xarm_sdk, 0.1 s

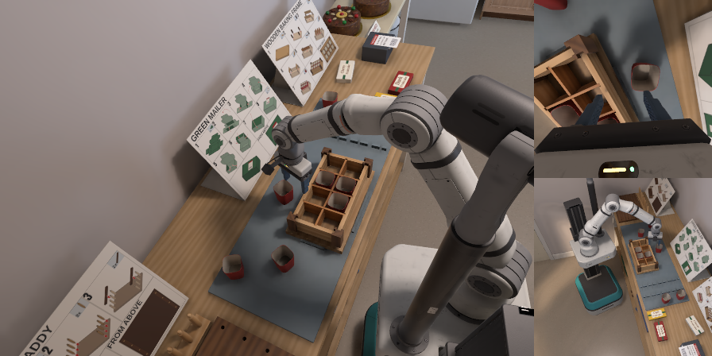R 297 497 120, 0 0 -100, 54 84 0, 69. Base. Camera -346 292 1033, 56 26 -79, 23 -96 -15
arm.set_servo_cartesian([297.3, 496.6, 120.3, -179.8, -0.1, 147.0])
arm.set_gripper_position(532)
base.move(0.0, 0.0, 0.0)

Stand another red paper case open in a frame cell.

arm.set_servo_cartesian([305.4, 535.5, 112.6, -180.3, -0.1, 141.8])
base.move(-0.1, 0.0, 0.0)
